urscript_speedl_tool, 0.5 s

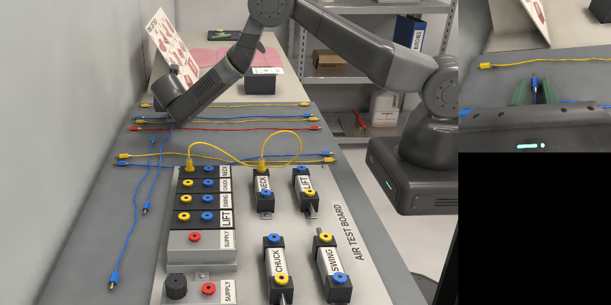R -167 508 1255, -2 57 82, 100 0 3, 27. Base. Camera 524, 0 47 88, 100 0 0

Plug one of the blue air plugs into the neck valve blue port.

speedl(in_tool([-0.002, 0.001, 0.000, 0.00, 0.00, 0.00]), a=5)
rq_move(254)
set_base([0.000, 0.000, 0.000])
